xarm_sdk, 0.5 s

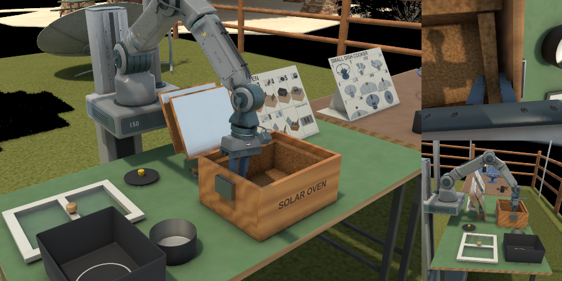R 632 17 122, 0 -15 -99, 5 -99 15, 24. Base. Camera 1415 -608 656, -76 52 -39, 57 82 -2
arm.set_servo_cartesian([632.0, 17.4, 121.8, 171.3, 0.3, 3.1])
arm.set_gripper_position(183)
base.move(0.0, 0.0, 0.0)

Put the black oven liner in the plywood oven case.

arm.set_servo_cartesian([632.5, 5.4, 186.2, 172.2, 0.4, 3.4])
arm.set_gripper_position(186)
base.move(0.0, 0.0, -0.1)
